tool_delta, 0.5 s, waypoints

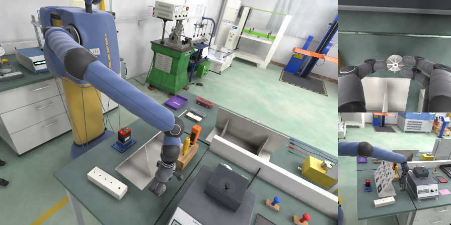R 87 789 501, 0 100 1, -58 0 -82, 33, tips 0 -30 158, 15 26 160, -15 26 160. Base. Camera 826, 9 57 82, 99 -15 0

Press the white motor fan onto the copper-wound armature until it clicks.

R499499379500500500485t500507497i500494498m500495499 B500500500
